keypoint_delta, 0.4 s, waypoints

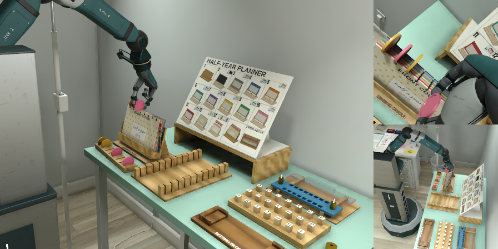R -153 400 1299, -30 92 -24, 70 38 60, 25, tips 15 19 124, 16 72 125, 7 45 63. Base. Camera 603, 2 34 94, 100 -5 0

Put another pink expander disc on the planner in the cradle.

R532519570482480483457478461t502511499i501489498m500500500 B500500500
